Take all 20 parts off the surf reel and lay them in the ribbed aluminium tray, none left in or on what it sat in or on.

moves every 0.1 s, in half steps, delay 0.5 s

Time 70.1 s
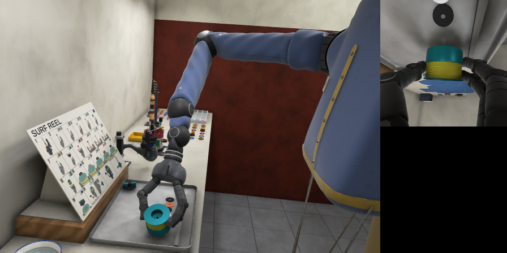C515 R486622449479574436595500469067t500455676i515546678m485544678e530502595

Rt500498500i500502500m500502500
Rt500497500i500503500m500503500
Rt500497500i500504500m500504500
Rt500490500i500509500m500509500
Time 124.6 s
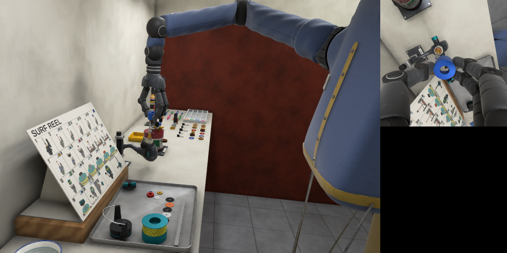C515 R468572564500600500585500447032t500472676i515526678m485525678e560455612

R562572408497490499500e460540484
R561570411498490501500
R558564417500490500500
R548554428500492500500
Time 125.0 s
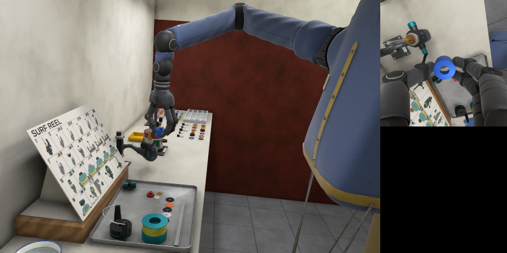C515 R480587546500600501589501453032t500472676i515526678m485525678e555461610

R534538448497494499500
R521522469497496499500
R513508486
hold
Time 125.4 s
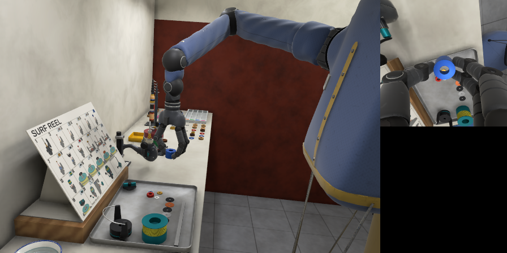C515 R492603527500600501592500461032t500472676i515526678m485525678e545468605

hold
R501496497
hold
hold
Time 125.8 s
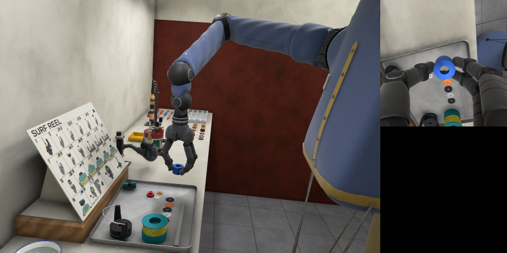C515 R499610518500600500593500464032t500472676i515526678m485525678e540473603

R502512499
R502528499e494516497
R501552497e494544501
R501566497e501576509
R502562499e503576510
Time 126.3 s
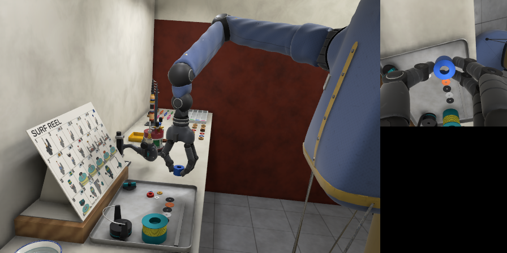C515 R499610517500600500593500464032t500472676i515526678m485525678e540473603

R502542499e499542503
R501528497
R502522496t500514496i500488497m500490497
Rt500505499i500496499m500496499
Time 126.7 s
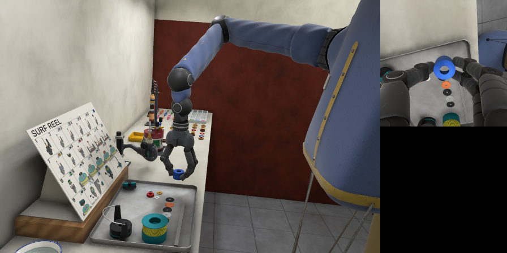C515 R499618517501600500593499464032t500472676i515526678m485525678e538482602

R502500499t500499500i500501500m500501500
Rt500498500i500502500m500502500
Rt500497500i500503500m500503500
Rt500497500i500504500m500504500
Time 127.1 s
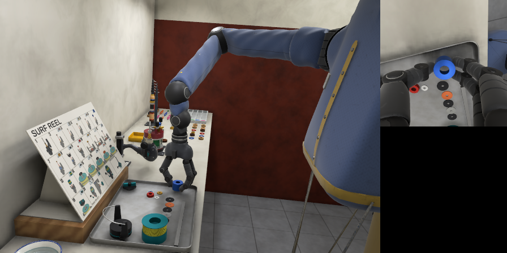C515 R499628518501600500593499464032t500472676i515526678m485525678e537488602

Rt500494500i500507500m500508500
Rt500496500i500505500
Rt500497500
hold
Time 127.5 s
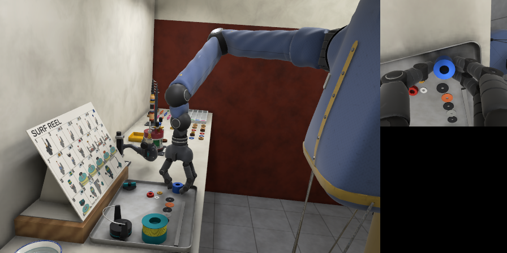C515 R499629518500600500593500464037t500469677i515529678m485527678e538488602

hold
hold
R501482497
R500464500
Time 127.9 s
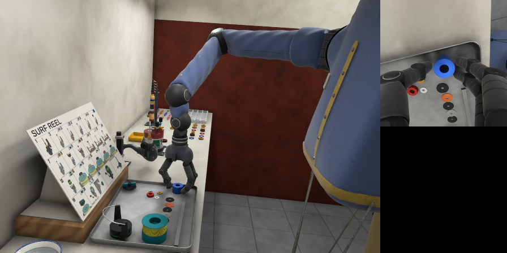C515 R499629518500600500593500464049t500464677i515535678m485535678e538488602

R493436508500498500500
R485416522500496500500t500505500i500495500m500496500
R466408550500490500500t500503499i500497499m500498499e542442524
R450408573501486497500t500509498i500493499m500493499e549440529
R441408585500486496500t500502500i500498500m500499500e550444526
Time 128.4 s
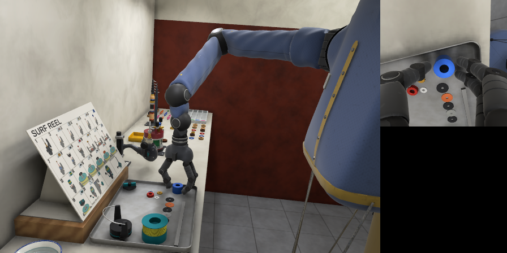C515 R499627518500600500593500464050t500463677i515535678m485536678e538486603

R439404586500486496500t500508498i500494499m500494499
R441402585501484497500t500498501i500501501m500500501
R443402584501484497500
R439410589501484497500e521458504
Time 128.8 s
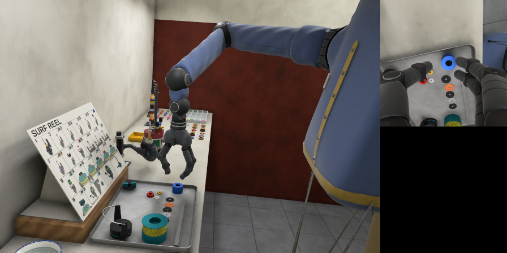C515 R494610525500600500595500469043t500467676i515532678m485533677e547475608

R434422594501486497500i500501500e510462497
R436436593502486499500e500470493
R443450584503488498500
R459464561503492498500
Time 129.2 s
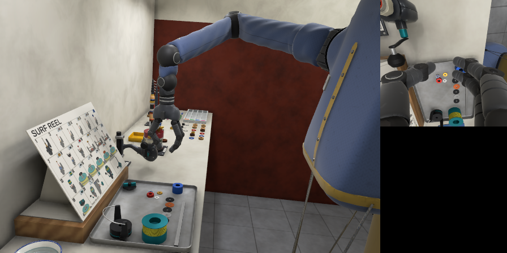C515 R481591544502600499598497480036t500471676i515529678m485530678e556465612

R475480536502494499500
R490490515
hold
hold
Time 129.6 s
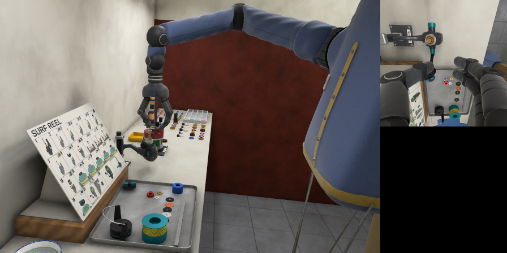C515 R468576564505600498599495490040t500468677i515530678m485531678e557458611

hold
hold
hold
R501508497
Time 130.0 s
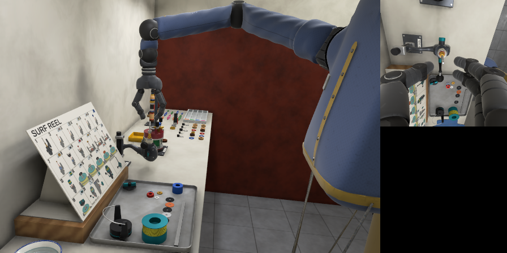C515 R463572571506600499600494494040t500468677i515530678m485531678e556457610

R501522497
R499544498
R498564501
R500574500e483536498
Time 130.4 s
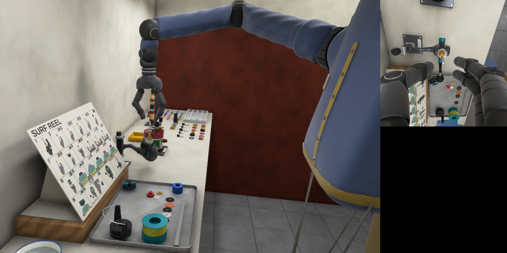C515 R463572571505600499600495494040t500468677i515530678m485531678e556457610

R502576499e486534499
R501564497
R502554496501500502500
R502538496
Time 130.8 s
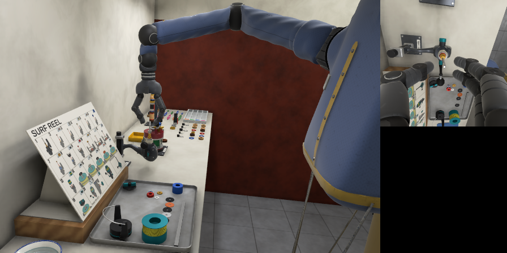C515 R462581571506600500600494494040t500468677i515530678m485531678e554461610

R503524498
R503510498
hold
R501496497
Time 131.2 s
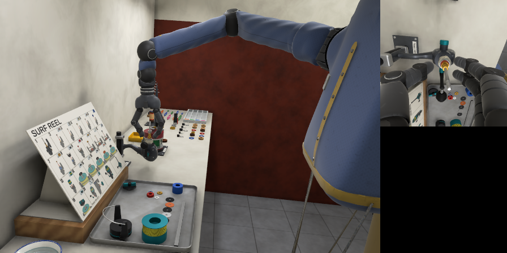C515 R462596571506600500600494494040t500468677i515530678m485531678e550467609

Rt500504500i500495500m500496500
Rt500505500m500495500
Rt500505500i500495500m500495500
Rt500505500i500495500m500495500
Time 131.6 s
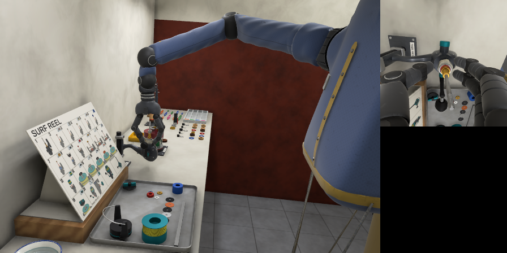C515 R462600571505600500600495494040t500468677i515530678m485531678e550469610

Rt500505500i500495500m500495500
Rt500505500i500495500m500495500
Rt500500501i500494500m500495500
Rt500502499i500498499m500498499
Rt500506497i500497498m500497498
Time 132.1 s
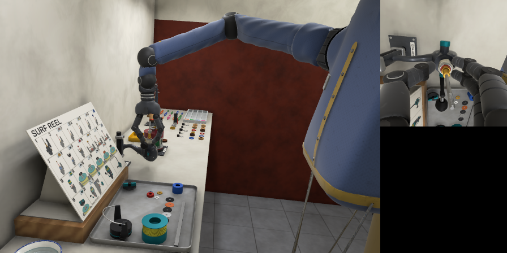C515 R462600571505600500600495494030t500473676i515525678m485526678e550469609

Rt500509497i500495498m500495498
hold
Ri500494498m500494498
hold
